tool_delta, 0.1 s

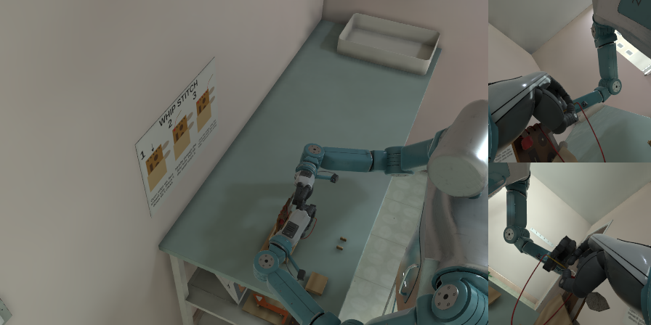R 150 1169 907, -26 53 -81, -20 -85 -49, 4, tips 18 33 107, 18 60 108, 7 44 68. L 190 1171 904, 51 50 70, -26 87 -42, 0, tips 18 -39 106, 19 -51 108, 7 -44 66. Base. Camera 1339, 0 72 69, 100 0 0

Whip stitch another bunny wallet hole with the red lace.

R500500500500500500501t500500500i500502500m500500505 L500500500500500500501t500497499i500503498m500500500 B500500500
